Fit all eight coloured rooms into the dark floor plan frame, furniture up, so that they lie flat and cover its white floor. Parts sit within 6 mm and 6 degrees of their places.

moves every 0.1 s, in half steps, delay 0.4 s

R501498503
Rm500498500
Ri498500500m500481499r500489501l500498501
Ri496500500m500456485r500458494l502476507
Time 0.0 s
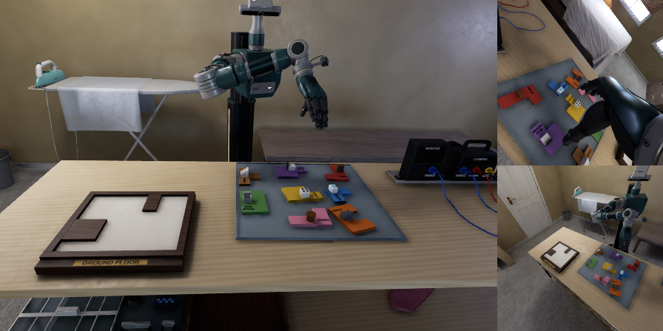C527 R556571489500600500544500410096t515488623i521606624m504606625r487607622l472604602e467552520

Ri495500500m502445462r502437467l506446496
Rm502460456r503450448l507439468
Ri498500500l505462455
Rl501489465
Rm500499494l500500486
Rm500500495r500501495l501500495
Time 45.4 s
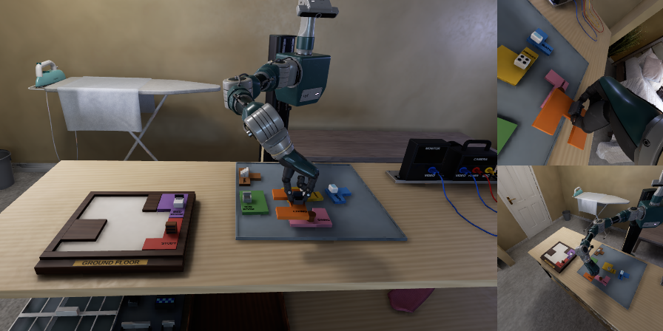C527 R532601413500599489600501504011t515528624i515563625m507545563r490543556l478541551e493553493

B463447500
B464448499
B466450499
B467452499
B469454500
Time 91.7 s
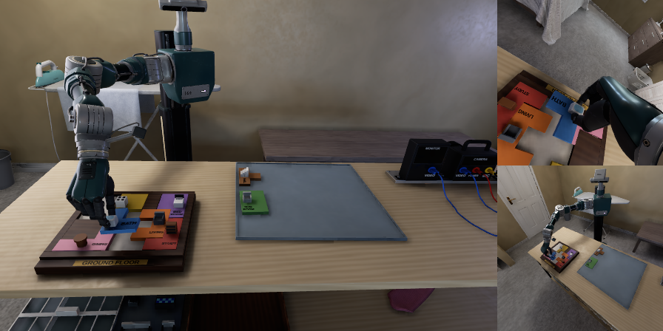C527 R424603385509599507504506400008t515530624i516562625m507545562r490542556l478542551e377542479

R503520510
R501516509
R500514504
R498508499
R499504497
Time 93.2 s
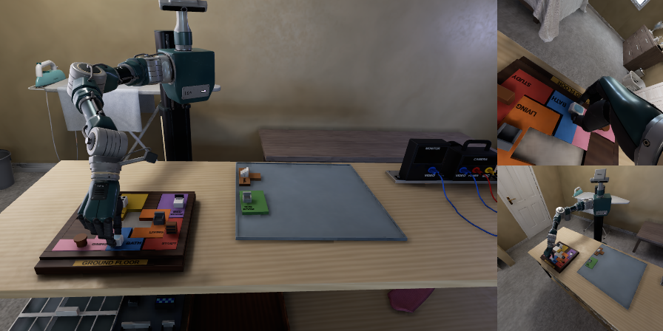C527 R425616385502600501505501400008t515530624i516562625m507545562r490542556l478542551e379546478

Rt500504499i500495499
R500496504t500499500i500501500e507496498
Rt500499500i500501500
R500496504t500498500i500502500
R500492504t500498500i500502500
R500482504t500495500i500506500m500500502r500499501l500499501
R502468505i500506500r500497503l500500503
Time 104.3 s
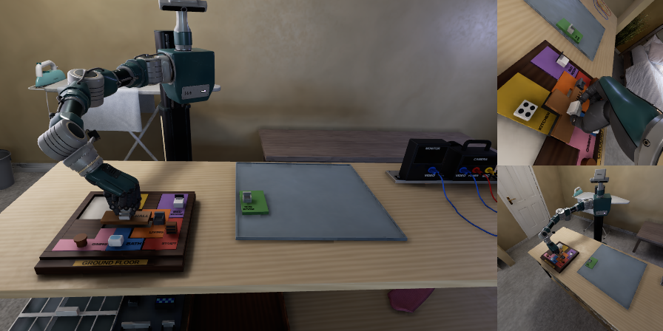C527 R425611404499600499600501504011t516527624i516562625m506545563r490543556l478542551e378551478

R500508504
R499506502
R500504500496500500500
R500506504487500500500t501518495i502484495
R500506511481502499500
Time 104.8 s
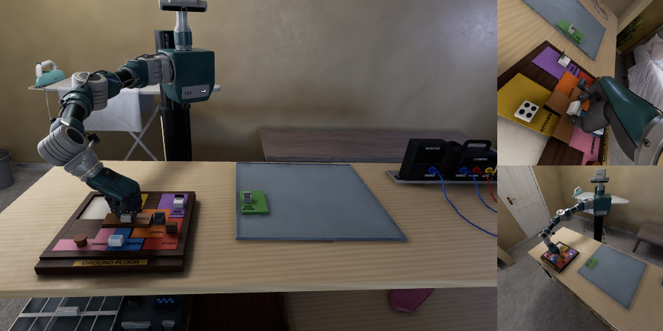C527 R425613405499600502600501504011t516527624i516562625m506545563r490543556l478542551e380553477

R500506513479502499500e448488514
R500502511484500498500
R501500509490500498500
R501502509494500500500
hold
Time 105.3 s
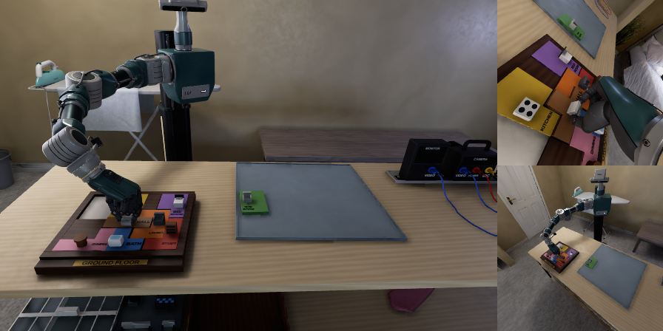C527 R425615405500600493600501504011t516527624i515563625m506545563r490543556l478542551e375553479

hold
hold
Rt501510497i502489497
R500496504t500502500i500498500
Rt500499500i500501500
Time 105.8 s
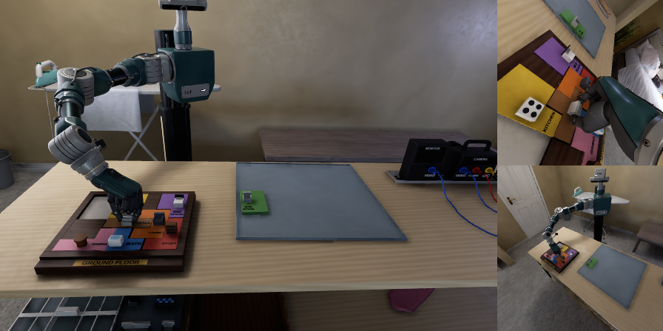C527 R425616406500599486600500504012t515527624i515563626m506545563r490543556l478542551e368551481

R500494504t500499500i500501500
Rt500498500i500502500
R500492504t500498500i500502500
R499484504t500493500i500508500m500500502r500499502l500499502
R501470503t500494500i500508500m500500504r500499504l500499503
R509454505t500497500m500500506r500497505l501498506
R523446513502498501500t500502500i500501499m500500506r500499506l500499503
R551454528t500502500m500500506
R581470541504498500500m500499505r500500504l500500502e519482494
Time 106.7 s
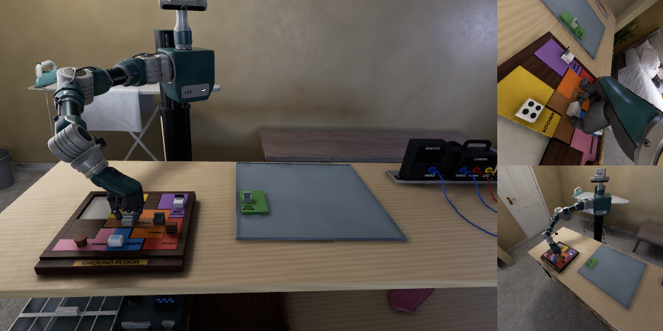C527 R425615406500599486600500504018t515523624i515568626m506545563r490543556l478542551e368550481

R598486547504498500500e526484493
R599492548506498500500r500500502
R599496548504498500500l500500501
R599498550504498500500
R599500550504498500500e547492488
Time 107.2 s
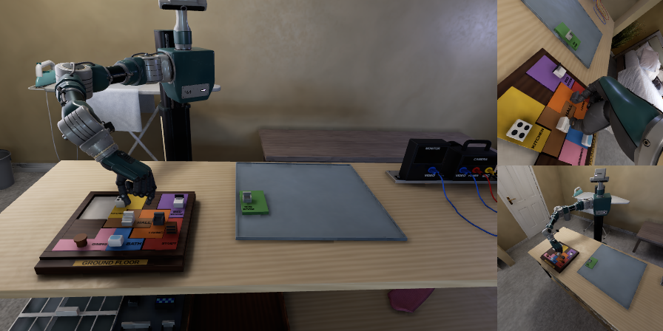C527 R434605410500599488600500505022t515521624i515573625m506544572r490541564l478540556e369546481

R599498550504498500500l501500501e554492486
R599498550504498500500e558492488
R597498549504498500500l501499501e563498487
R598498547504498500500e566498490
R598500547506498500500e570496494
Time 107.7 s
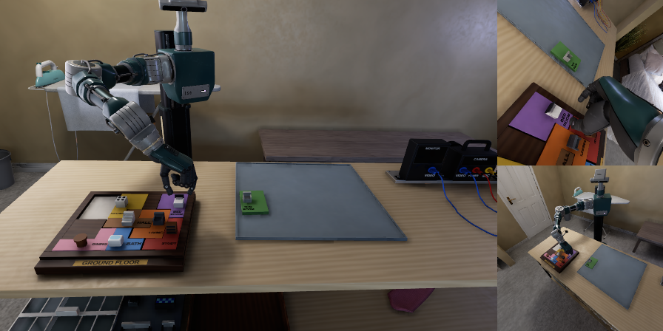C527 R459604421500600492600500506022t515521624i515573625m506543574r490541566l478540558e378544478

R597506549506498500500
R596510547504498500500
R581522541503498499500
R563532532503498499500
R539534521
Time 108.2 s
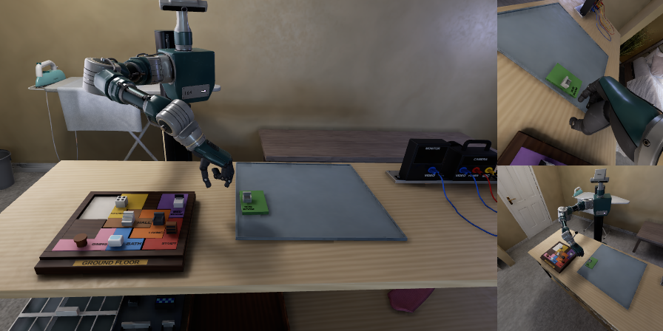C527 R483604433500600497600500508022t515521624i515573625m506543574r490540566l479539559e394541476

R521532512
R506518507e513506500
Re509502499
hold
R499500504
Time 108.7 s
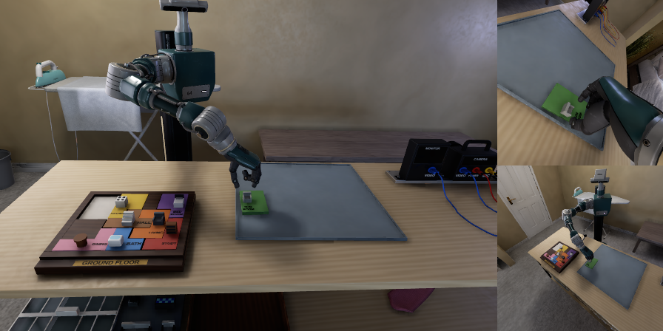C527 R502610442500600500600500510022t515521624i515573625m506543574r490540566l479539559e408545476

hold
R501504503
R502512505
R502522505
R500530504
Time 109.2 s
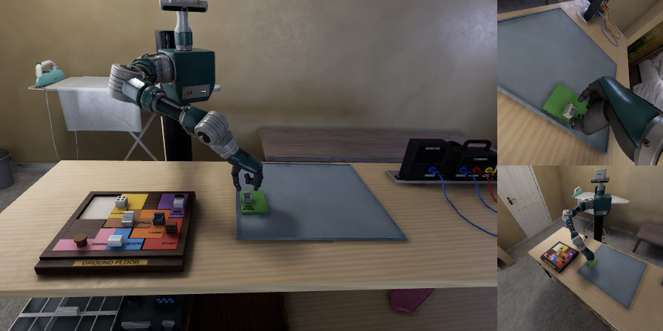C527 R502613442500600500600500510022t515521624i515573625m506543574r490540566l479539559e409546476

R499532502t500505500i500496500
R499526502
R500514504t500505500
R500508504t500505500i500496500
Rt500504500
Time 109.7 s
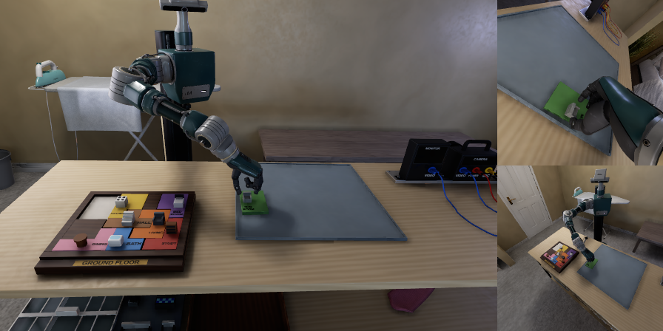C527 R503617442500600500600500510022t515521624i515573625m506543574r490540566l479539559e410548476

Rt500505500i500496500
Rt500501500i499500500
Rt500506498i500494498m500500499r500500499l500500499
Rt501512496i502487496m500500497r500500497l500500497
Rt502516494i503484495
